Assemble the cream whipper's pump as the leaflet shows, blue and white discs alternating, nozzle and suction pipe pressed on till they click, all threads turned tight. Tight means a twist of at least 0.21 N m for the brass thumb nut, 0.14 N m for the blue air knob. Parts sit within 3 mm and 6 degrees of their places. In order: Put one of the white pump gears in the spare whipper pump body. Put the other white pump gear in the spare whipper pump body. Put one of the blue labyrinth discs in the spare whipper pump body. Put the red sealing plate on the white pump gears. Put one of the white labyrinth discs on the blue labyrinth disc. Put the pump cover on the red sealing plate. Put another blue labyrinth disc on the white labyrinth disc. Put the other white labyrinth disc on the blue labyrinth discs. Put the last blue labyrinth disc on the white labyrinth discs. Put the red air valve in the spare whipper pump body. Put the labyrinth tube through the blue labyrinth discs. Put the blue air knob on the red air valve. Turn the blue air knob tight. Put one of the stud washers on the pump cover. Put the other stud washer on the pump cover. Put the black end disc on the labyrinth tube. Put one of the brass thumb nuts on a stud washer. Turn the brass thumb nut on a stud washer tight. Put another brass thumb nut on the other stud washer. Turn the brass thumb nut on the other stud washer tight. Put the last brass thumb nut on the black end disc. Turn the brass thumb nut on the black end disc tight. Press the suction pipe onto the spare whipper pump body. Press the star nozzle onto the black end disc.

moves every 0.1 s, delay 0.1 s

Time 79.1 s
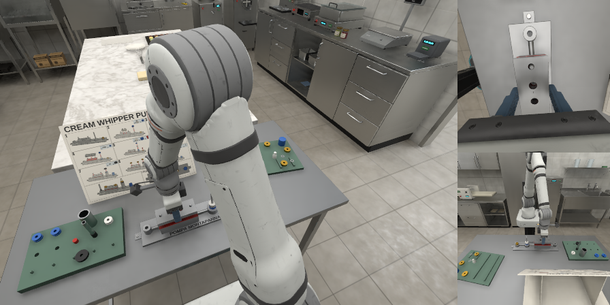C543 R460662350500600499463500593055e496527310

R500501499
hold
R501501499
hold
R501501500
hold
R500501501
hold
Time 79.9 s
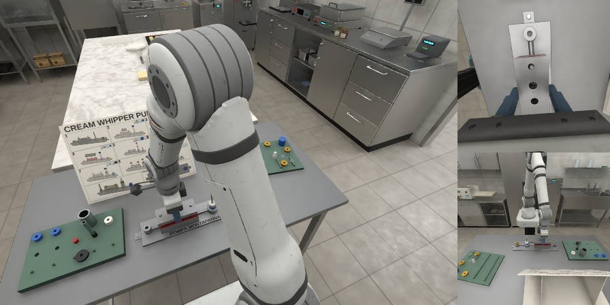C543 R460662350499600500463500593055e496526310

R500501500
R500502500
R500504500
R500507500
R500508500
R500498500500500499500
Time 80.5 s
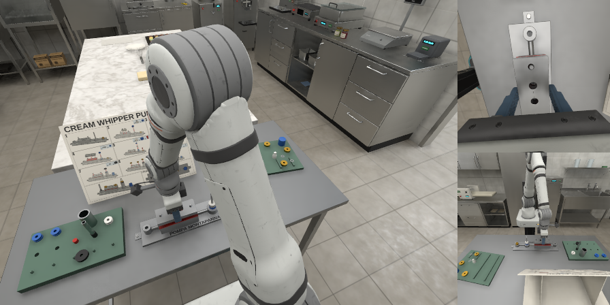C543 R460663350499600500463500593056e495527311

hold
hold
hold
hold
hold
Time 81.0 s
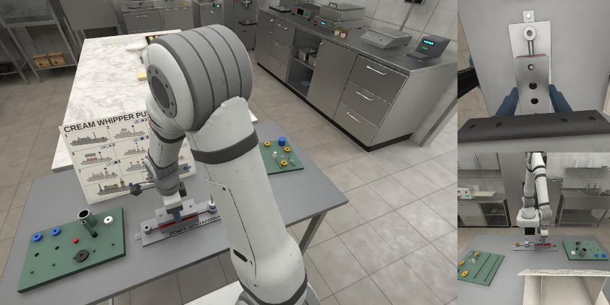C543 R460662350500600500463500593055e496527310

R500497499
hold
R500497500
hold
hold
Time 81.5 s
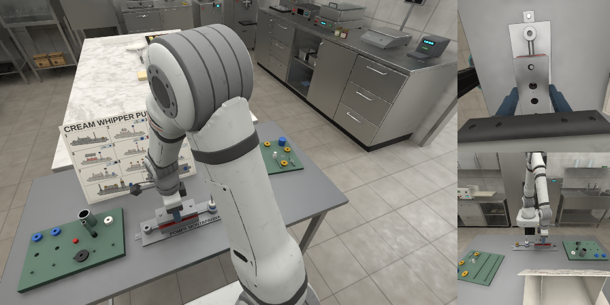C543 R460661350500600500463500593055e496526310

hold
hold
R500501499501501500500
R500503499
R500504499
R500504499
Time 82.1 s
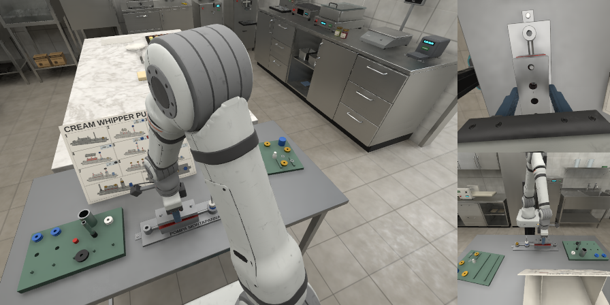C543 R460662350500600501463499593055e496527310

R500505499
R500507499
R500499500
hold
hold
